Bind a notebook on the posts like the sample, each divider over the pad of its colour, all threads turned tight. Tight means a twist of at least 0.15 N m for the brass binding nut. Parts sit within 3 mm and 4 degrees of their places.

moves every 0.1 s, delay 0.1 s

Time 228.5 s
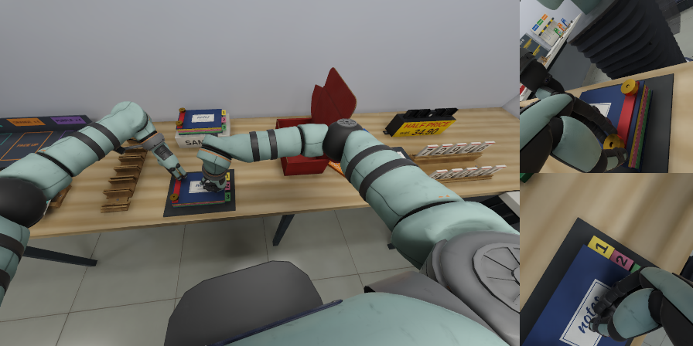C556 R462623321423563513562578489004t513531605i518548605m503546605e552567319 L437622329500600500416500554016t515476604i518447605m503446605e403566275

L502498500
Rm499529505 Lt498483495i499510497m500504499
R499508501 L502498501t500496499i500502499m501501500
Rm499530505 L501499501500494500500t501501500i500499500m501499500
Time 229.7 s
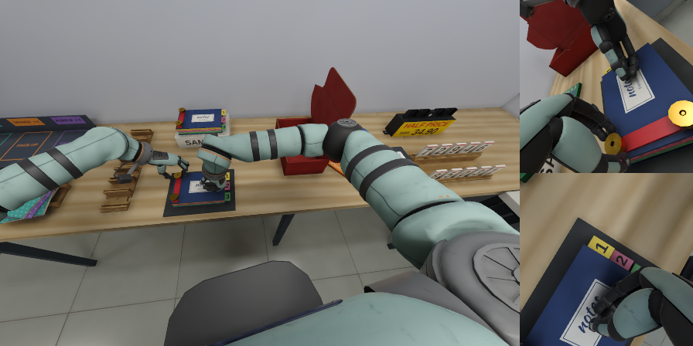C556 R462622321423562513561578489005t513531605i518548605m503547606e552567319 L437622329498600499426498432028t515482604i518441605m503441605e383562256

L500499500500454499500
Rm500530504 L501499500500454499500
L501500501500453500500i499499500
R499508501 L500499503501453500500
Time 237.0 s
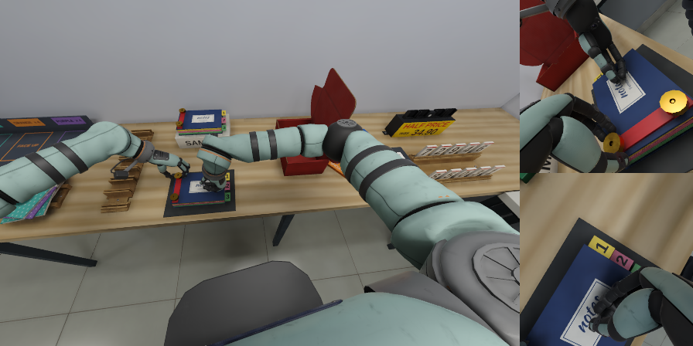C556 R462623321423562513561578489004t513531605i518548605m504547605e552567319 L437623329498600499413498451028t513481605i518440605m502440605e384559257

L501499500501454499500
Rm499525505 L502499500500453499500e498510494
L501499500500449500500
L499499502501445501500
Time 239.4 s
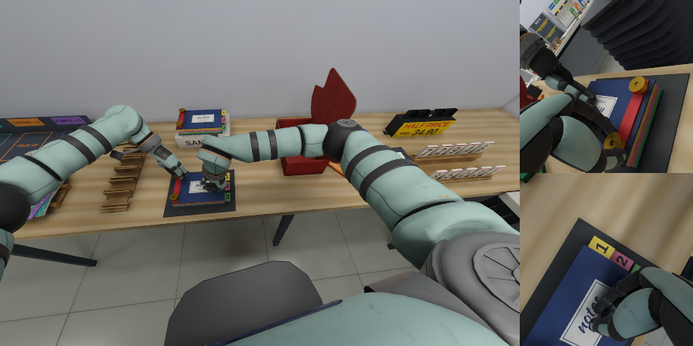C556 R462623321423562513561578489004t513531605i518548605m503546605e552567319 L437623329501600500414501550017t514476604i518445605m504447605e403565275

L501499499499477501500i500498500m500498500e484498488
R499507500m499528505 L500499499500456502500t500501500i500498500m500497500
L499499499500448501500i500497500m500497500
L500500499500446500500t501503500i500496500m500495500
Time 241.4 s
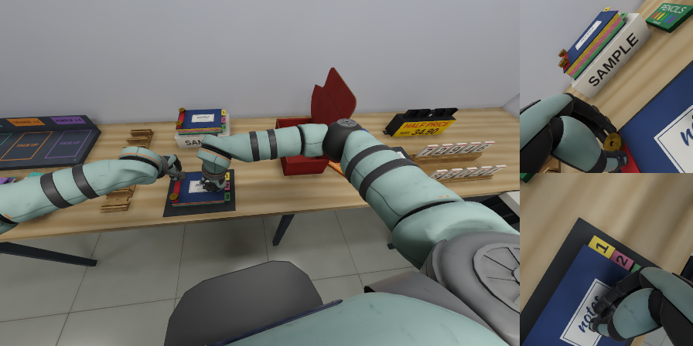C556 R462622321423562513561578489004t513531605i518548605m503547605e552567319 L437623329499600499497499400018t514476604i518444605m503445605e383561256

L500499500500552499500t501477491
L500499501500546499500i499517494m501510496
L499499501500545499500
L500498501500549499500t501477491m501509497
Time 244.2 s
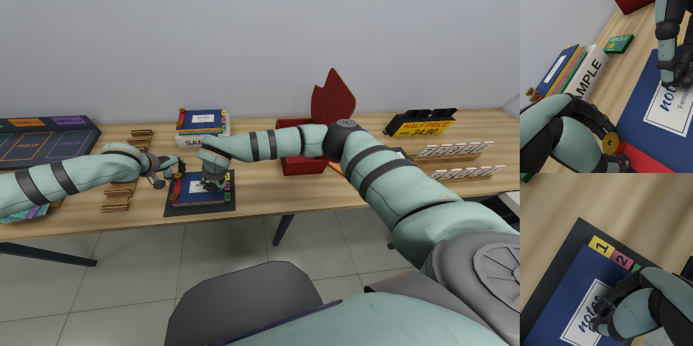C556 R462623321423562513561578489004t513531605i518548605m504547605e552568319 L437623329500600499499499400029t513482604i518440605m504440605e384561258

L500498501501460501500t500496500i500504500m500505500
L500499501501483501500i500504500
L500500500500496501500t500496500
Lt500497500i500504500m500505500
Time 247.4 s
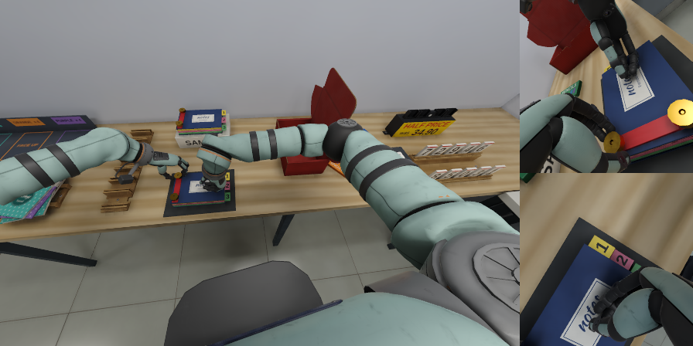C556 R462622321423562513561578489005t513531605i518548605m503548605e552567319 L437623330498600499422498437026t515481604i517442605m503441605e383554258

R500508500 L502499499500457499500t498501500m500499500e497505494
L501499500500453500500
L499498502501461500500t499496500i500504500
Rm499528505 L499498503502481500500
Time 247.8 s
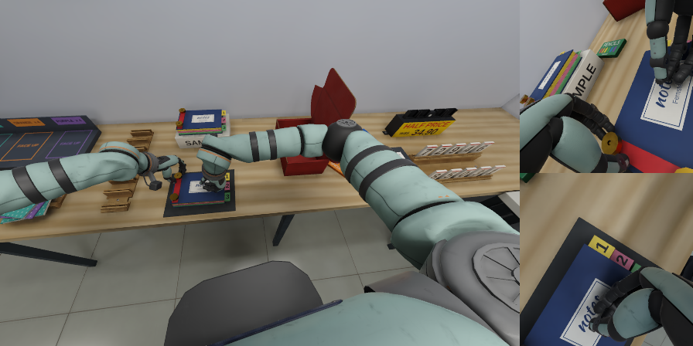C556 R461623321423562513561578489004t513531605i518548605m504547605e551568319 L437623329500600498478498403029t513482604i518440605m503440605e383558257

hold
Lt500497500i500504500
L500499500i500502500m500501500
Lt501488497i500508498m500505499
L500499500500505500500t502479493i499514495m501508498
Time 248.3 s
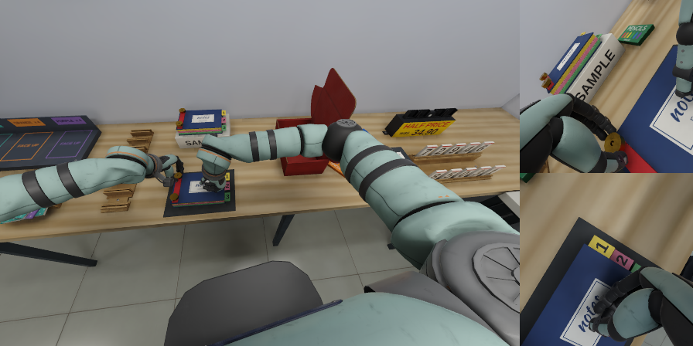C556 R461623321423562513561578489004t513531605i518548605m504547605e551568319 L437623330500600500487500401023t513478604i518444605m503440605e383559257

Rm499528506 L500499500500513500500t502476491i499516494m501508497
L500499501500517500500t502476491i499517494m500507498
L500499500500517500500i500518494
R500508501 L500499500500515500500m500504499
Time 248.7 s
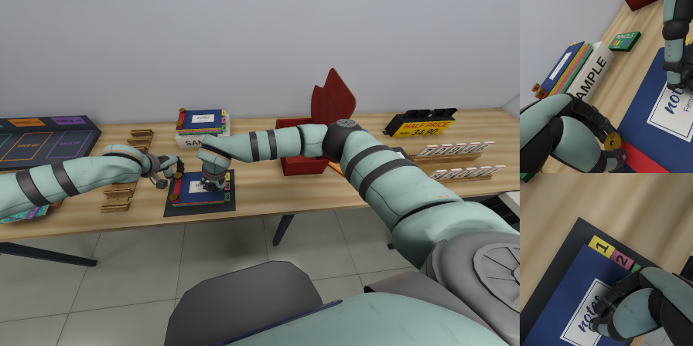C556 R461623321423562513561578489005t513531605i518548605m504548606e551567319 L437623330500600500468500405017t513475604i517445605m503446604e382556256

L500499501500512500500t501480493i500516495m500503499
L500499501499509500500t501478492i499516494m501504499
Rm498527504 L500499501499509500500t501477491
L500500501500509500500i498517494
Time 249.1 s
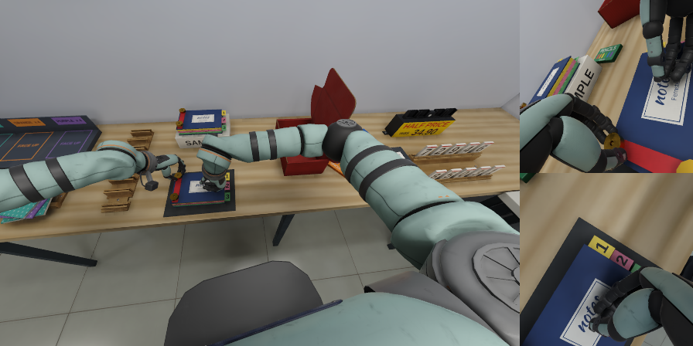C556 R461623321423562513561578489005t513531605i518548605m503547606e551568319 L437623330500600499450499413016t514475604i519446605m503446604e382555256

L500499500500509500500i498516494
L500499500500509500500
Rm499528505 L500500501500509500500
L500499501500509500500
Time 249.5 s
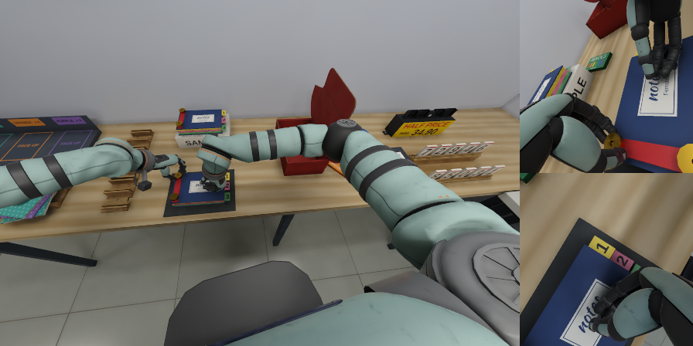C556 R461623321423562513561578489004t513531605i518548605m503547605e551568319 L437623330500600500440500420016t515475604i519446605m503446604e382554257

L501499500500509500500
L501500500499509500500
L501499501499509500500
L500499501500509500500
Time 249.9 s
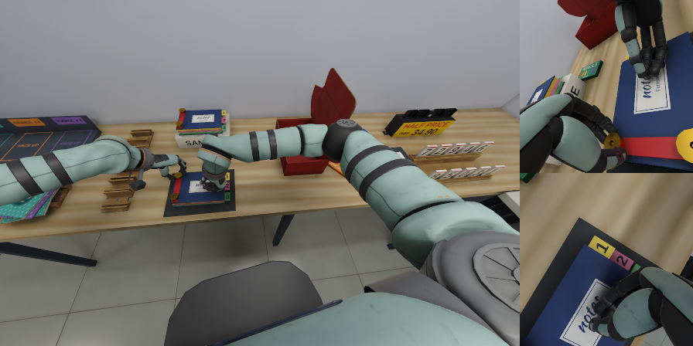C556 R462623321423562513561578489004t513531605i518548605m503547605e552568319 L437623330500600499430500429016t515475604i519446605m503446604e383555257

L501499500500509500500
Rm500528504 L501500500500509500500
L501500501500509500500e503502504
L501499501500509500500t499477491m500505498
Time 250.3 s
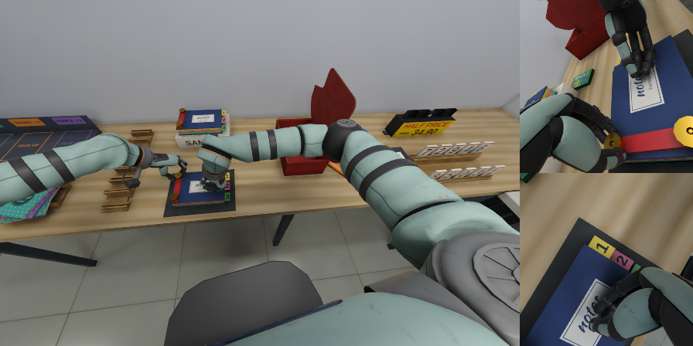C556 R462623321423562513561578489004t513531605i518548605m503547605e552568319 L437623330500600500421500439016t515475604i519446605m503446604e383556258

L501499500500509500500
L501500500500509500500
Rm499529505 L501499501499509500500
L501499501499510500500
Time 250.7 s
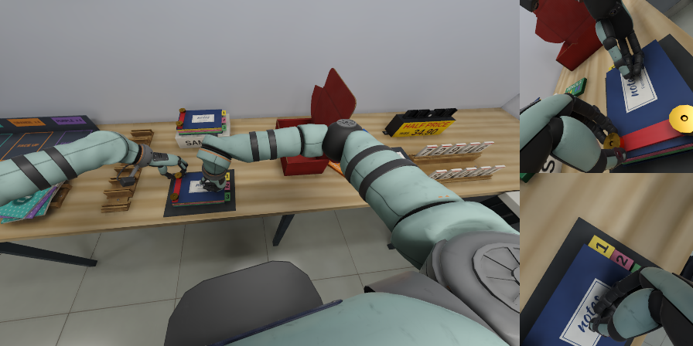C556 R462623321423562513561578489004t513531605i518548605m504547605e552568319 L437623330500600500412500452016t514475604i519446605m503446604e384558259

L501499501500510500500
L501499500500509500500
L501499500500509500500
Rm499530505 L501499501500509500500
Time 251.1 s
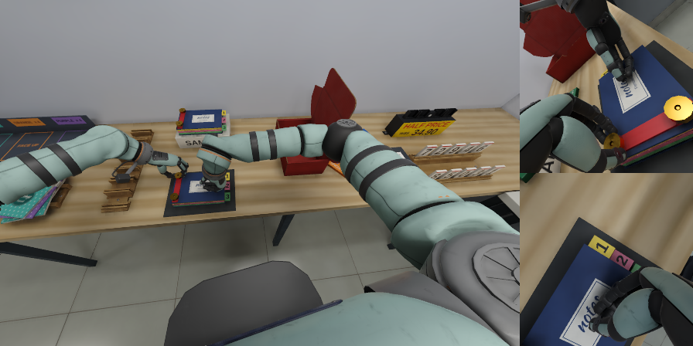C556 R462623321423562513562578489004t513531605i518548605m504547605e552567319 L437623330500600500407500464016t514475604i519446605m503446604e386560260

L501499501500509500500
L502499500500507500500
hold
Rm499530506
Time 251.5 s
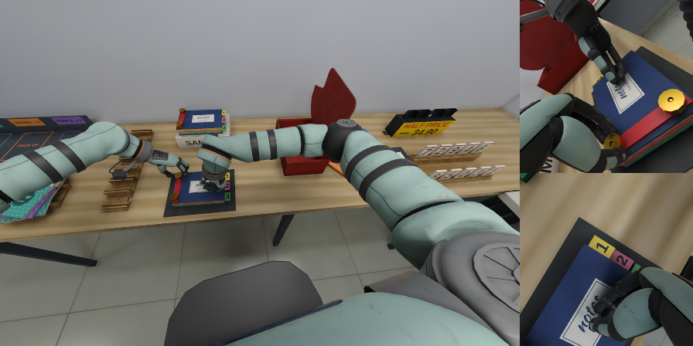C556 R462623321423562513562578489004t513531605i518548605m504547605e552567319 L437623330501600500403501475016t514475604i519446605m503446604e387561262

hold
hold
L501499500
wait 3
R500508500m499529504 L501499501t499486496i499510497m501503499
Rm499528504 L501499501500496501500t500498500i500502500m500501500
R500507500 L501499501499478501500t500501500i500499500m500499500
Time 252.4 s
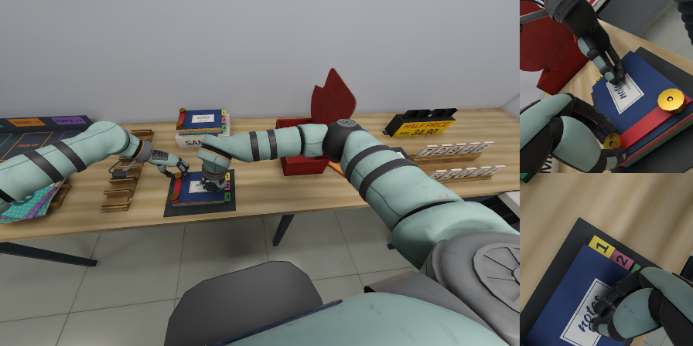C556 R462623321423562513561578489005t513531605i518548605m504548606e552567319 L437623330500600500404500472017t514476604i519446605m503446604e387561261

L500500501499459501500t500501500i500498500m500498500
L500500500500455501500t500501500i500498500m500497500
L501499499501458500500t500501500i500498500m500497500
Rm498528504 L502499499500458500500t500503499i500497499m500497500e497503495
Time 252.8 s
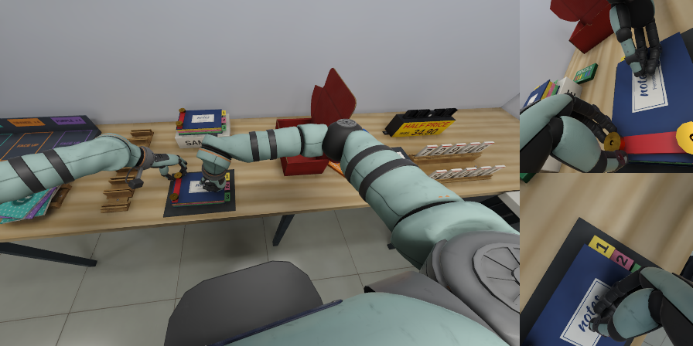C556 R461623321423562513561578489005t513531605i518548605m504548606e551567319 L437623329499600499445499416023t514478605i519443606m503443605e382553257

L501499500500454500500
L499499502501460500500t499495500i499505500m501504501
Rm498527504 L499498502501480500500t499496501i499503501m501499501
L500499501501495500500i499503501
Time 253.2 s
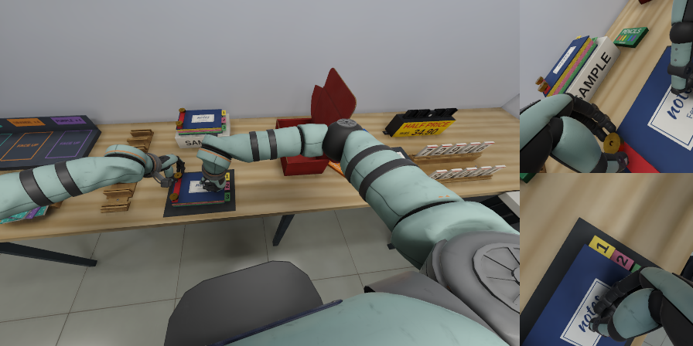C556 R461622321423562513561578489005t513531605i518548605m503548606e552567319 L438623330500600499486499401021t513478604i518444605m504443605e383558257

Rm499527504 Lt499500500i499501500m500501500
R500507500 Lt501491497i499506498m500505499
Lt502482494i499512496m500508498
L499499500500504500500t501485495i500509497m500505498
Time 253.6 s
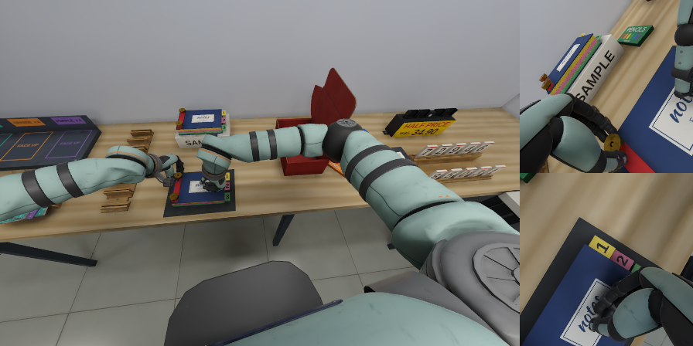C556 R461623321423562513561578489005t513531605i518548605m503547605e551567319 L438623330500600500486500401018t513476604i518445605m504445605e383559257

L499499500500512500500t501484495i500510497m500505498
L500499501500516500500t501482494i499512496m500505498
L500499501499517500500t501480493i499514495m500506498
L500499500499516500500t501477491i499515494
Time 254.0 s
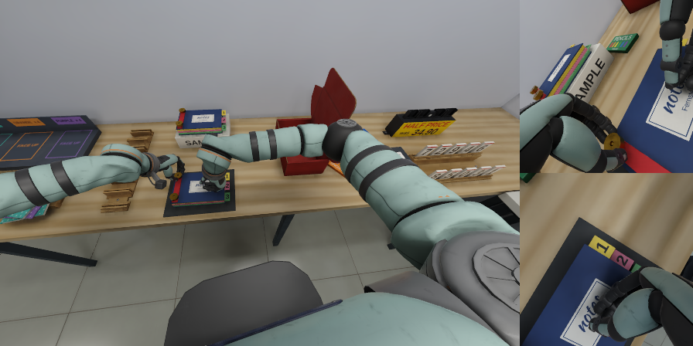C556 R461622321423562513561578489005t513531605i518548605m503547605e552567319 L437623330500600499463499407017t515475604i518446605m503446604e382556256

L500499500500512500500t500477491i499516494m500506498
L500499500500510500500
L500499500500509500500t499480492i499514495
L500499501500509500500t499477491i499516494
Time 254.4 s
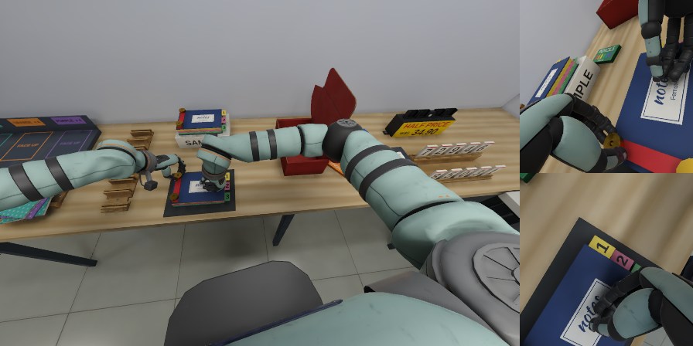C556 R461622321423562513561578489004t513531605i518548605m503547605e551567319 L437623329500600499451500413016t515475604i518446605m503446605e382554256

L500499501500509500500
L500499500500509500500
L500499500500509500500t498477491
L500499501500509500500
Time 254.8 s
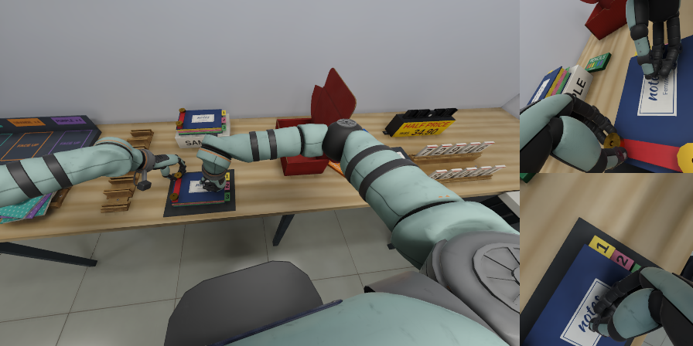C556 R461622321423562513561578489004t513531605i518548605m503547605e551567319 L437623330500600500438500422016t515475604i518446605m503446605e382554257

L500499501500509500500
L500499501500509500500
L501499501500509500500e502500503
L501499501500509500500
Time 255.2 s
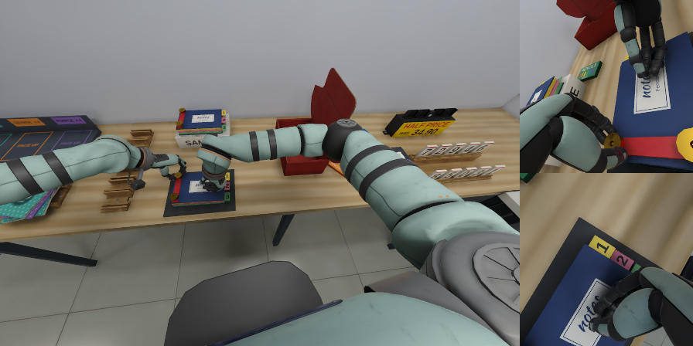C556 R461622321423562513561578489004t513531605i518548605m503547605e552567319 L437623330500600500429500430016t515475604i518446605m503446605e383554257

L501499500500510500500t497477490
L500499500500510500500
L501499501499509500500
L501499501499509500500
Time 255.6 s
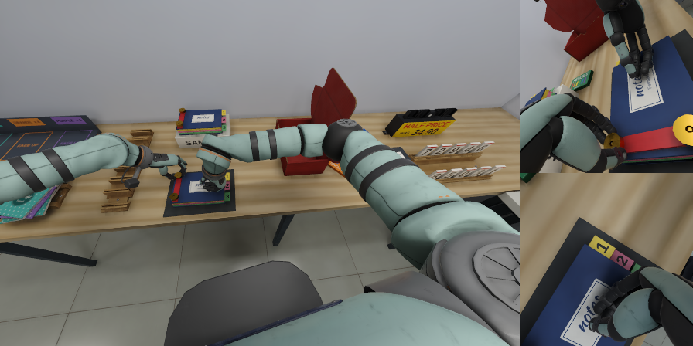C556 R461622321423562513561578489004t513531605i518548605m503547605e552567319 L437623330500600500420500441016t514475604i518446605m503446605e383556258

L501499501500509500500t497477491
L501499501500509500500
Rm499527505 L501499501500509500500
L501499501500509500500
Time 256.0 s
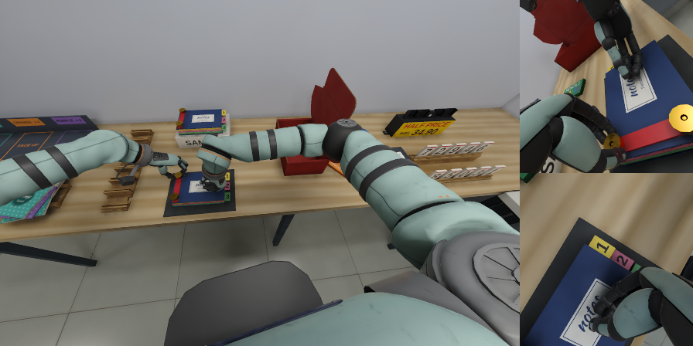C556 R462622321423562513561578489004t513531605i518548605m503547605e552567319 L437623330500600500412500452016t514475604i518446605m503446605e384558259

L501499501500510500500
L501499501500510500500
L501499501500509500500t496477490
L501499501500509500500
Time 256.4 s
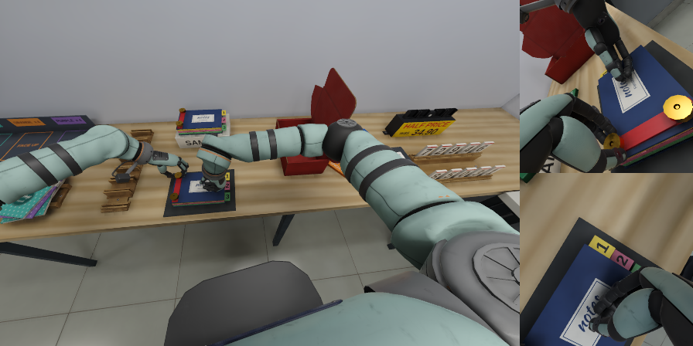C556 R462622321423562513561578489005t513531605i518548605m503547605e552567319 L437623330500600500406500465016t514475604i518446605m503446605e386560260

L501499501500509500500
L501499501500508500500
hold
hold
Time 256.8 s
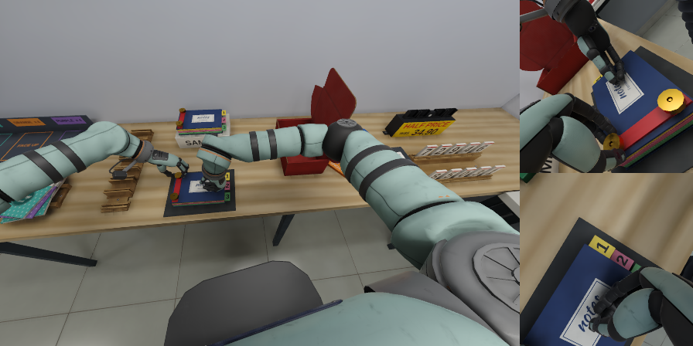C556 R462622321423562513561578489005t513531605i518548605m504547605e552567319 L437623330500600500403501475016t512475604i518446605m503446605e387561262

L501499500
hold
hold
L501499501
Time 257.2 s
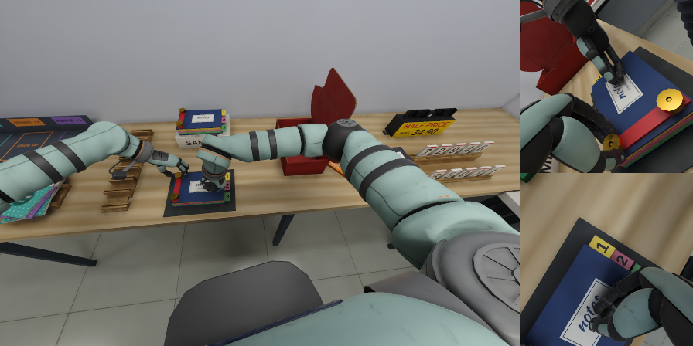C556 R462622321423562513561578489005t513531605i518548605m504547605e552567319 L437623329500600500403501475016t512475604i518446605m503446605e387561261

Lt498479492i500514495
Lt499491497i500506498m501503499
L501499502499499500500t500501500i499500500m500499500
L501499502499484501500t500501500i499499500
L501500501499463502500t499501500i499498500m500498500
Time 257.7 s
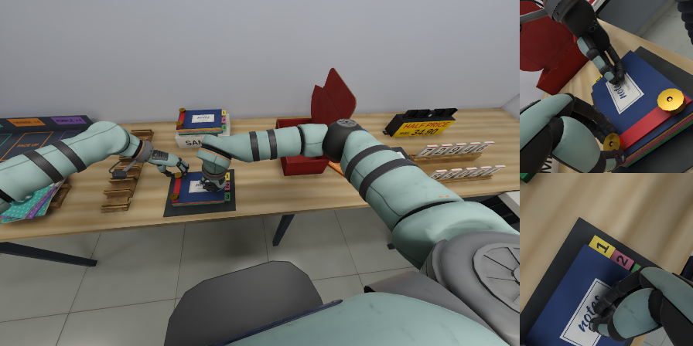C556 R461622321423562513561578489004t513531605i518548605m503547605e552567319 L437623330500600500406500465020t512478604i518445605m503445605e386560260

L500500500500455501500t499501500i500498500m500497500
L501499499501457500500t500503500i500497500m500495500
L502499499500458499500i500497500e496496495
L501499500500456499500
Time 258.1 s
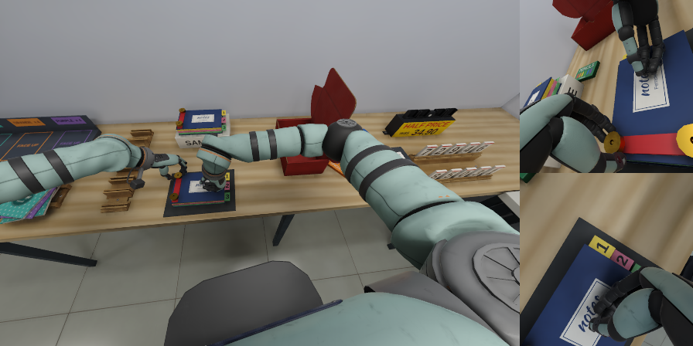C556 R461622321423562513561578489005t513531605i518548605m503547605e552567319 L437623330499600499441499419025t511479604i518442605m503441605e382554257

L500499501501456500500t501497500i500503500m501503500
L500498502501473500500i500504500
Li500505500m501504500
Lt501497500i500505500m500504500
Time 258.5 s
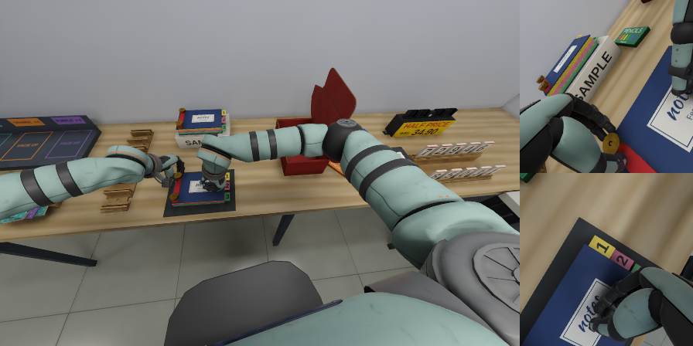C556 R461622321423562513561578489005t513531605i518548605m503547605e551567319 L438623330501600499486500401022t512478604i518444605m504443605e383558257

Lt501502500i500499500m500504500
Li500499500m500504501
L500499500500502501500t501495499i500505499m500501500
L500499500500509500500t501485496i499511497m500503498
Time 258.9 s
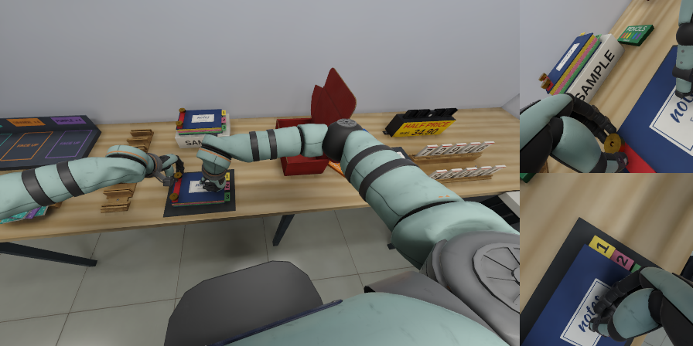C556 R461622321423562513561578489005t513531605i518548605m503547605e552567319 L437623330500600500485500401021t513479604i518444605m504446606e383558257

L500500500500516500500i499511497
L500499500500518500500t501484496i499512497m500505498
L500499500500516500500t501483495i500513496m500505498
L500499500500512500500t500482494i500514495
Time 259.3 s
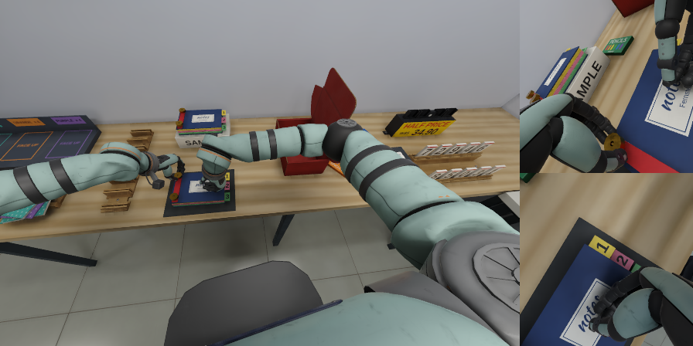C556 R461622321423562513561578489005t513531605i518548605m503547605e552567319 L437623330500600500462500408017t515476604i517446606m503446605e382555256

L500499500500510500500t499480493i500516494m501506498
L500499500500510500500t499478492i499517494m501507498
L500499500500509500500t499477491i498518493m501507497
L500499500500509500500
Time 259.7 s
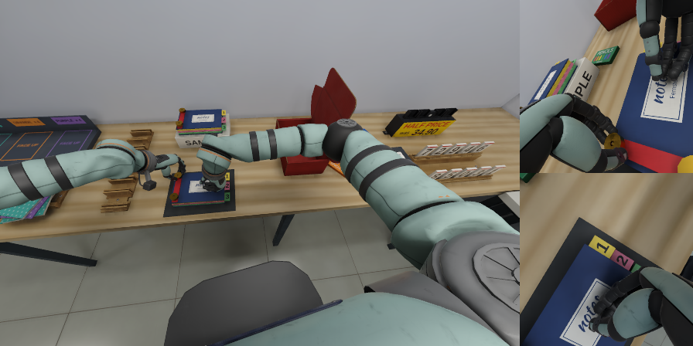C556 R461622321423562513561578489005t513531605i518548605m503547605e552567319 L437623330500600500448500414016t515475604i518446605m503447605e382554256

L501499500500509500500
L500499500500509500500
L500499500499509500500
L500499500499509500500t497476491
